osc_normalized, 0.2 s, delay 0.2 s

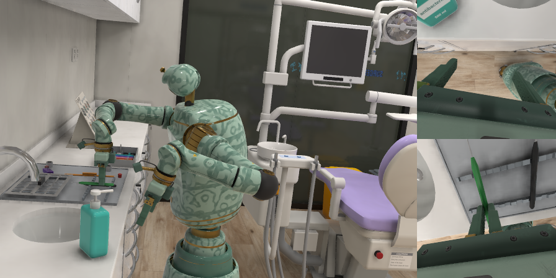R 439 79 70, 0 0 -100, -14 -99 0, 9. L 304 445 81, 32 -12 -94, -34 -94 0, 110. Base. Camera 450 1788 600, -23 -95 -19, -97 21 9

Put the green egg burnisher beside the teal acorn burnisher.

[-0.056, -0.290, 0.008, 0.000, 0.000, 0.000, 1.00, 0.000, 0.000, 0.000, 0.000, 0.000, 0.000, -1.00, 0.000, 0.000, 0.000]
